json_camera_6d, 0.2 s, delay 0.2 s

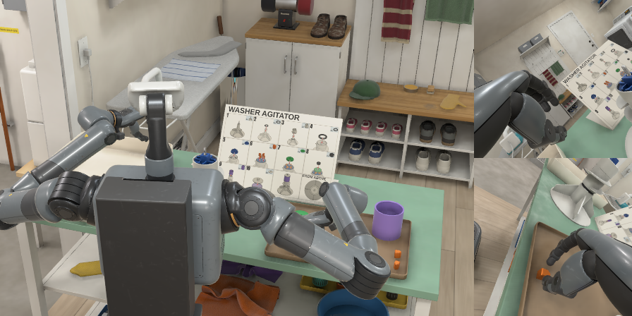R 219 264 1912, -3 88 47, -81 -29 50, 60, tips 18 34 123, 26 69 125, 6 153 101, -22 142 99. L -277 -86 2044, 39 52 76, -55 79 -26, 36, tips 17 -20 123, 26 -73 124, 6 -73 124, -15 -73 121. Base. Camera 1161, 1 -89 -46
{"right": {"position": [0.219, 0.264, 1.912], "rotation": [-0.582, 0.370, -0.724, -0.813, -0.292, 0.504], "gripper": 0.060, "thumb": [0.018, 0.034, 0.123], "index": [0.026, 0.069, 0.125], "middle": [0.006, 0.153, 0.101], "ring": [-0.022, 0.142, 0.099]}, "left": {"position": [-0.277, -0.086, 2.044], "rotation": [0.738, 0.318, -0.595, -0.552, 0.791, -0.262], "gripper": 0.036, "thumb": [0.017, -0.020, 0.123], "index": [0.026, -0.073, 0.124], "middle": [0.006, -0.073, 0.124], "ring": [-0.015, -0.073, 0.121]}, "base": [0.000, 0.000, 0.000]}

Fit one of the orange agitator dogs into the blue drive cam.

{"right": {"position": [0.219, 0.274, 1.918], "rotation": [-0.582, 0.371, -0.723, -0.813, -0.292, 0.504], "gripper": 0.059, "thumb": [0.019, 0.036, 0.122], "index": [0.026, 0.069, 0.125], "middle": [0.006, 0.153, 0.101], "ring": [-0.021, 0.141, 0.099]}, "left": {"position": [-0.277, -0.086, 2.045], "rotation": [0.738, 0.318, -0.595, -0.552, 0.791, -0.262], "gripper": 0.036, "thumb": [0.017, -0.020, 0.123], "index": [0.026, -0.073, 0.124], "middle": [0.006, -0.073, 0.124], "ring": [-0.015, -0.073, 0.121]}, "base": [0.000, 0.000, 0.000]}
